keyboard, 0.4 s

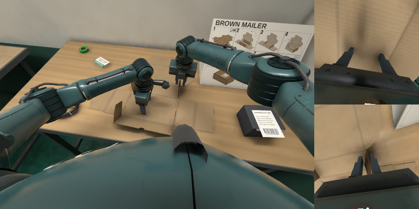R 113 500 498, 4 99 14, 97 -1 -23, 22. L -50 540 390, 0 100 0, -23 0 -97, 74. Base. Head 9 54. Camera 554, 0 81 59, 100 0 0

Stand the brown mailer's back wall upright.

R> f10 w1 q1
